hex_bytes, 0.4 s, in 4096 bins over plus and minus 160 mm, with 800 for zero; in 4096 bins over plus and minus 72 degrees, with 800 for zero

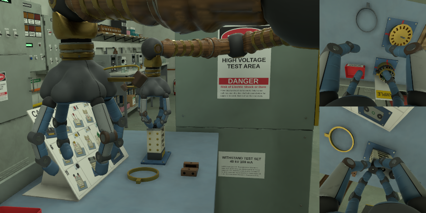R -27 280 1265, 0 100 0, 59 0 81, 24, tips 0 -21 178, 22 -4 178, 5 23 178, -21 4 177. L -145 195 598, 0 100 0, 68 0 -73, 99, tips 0 59 179, 60 0 179, 0 -59 179, -59 0 179. Camera 1274, 0 17 99, 100 2 0

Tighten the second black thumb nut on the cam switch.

8017FF8027F98053CDD548007BC7F982D8037FA8048467F97C17FE7FD7FF8028008008008007DB800800800800800800800800800800800800
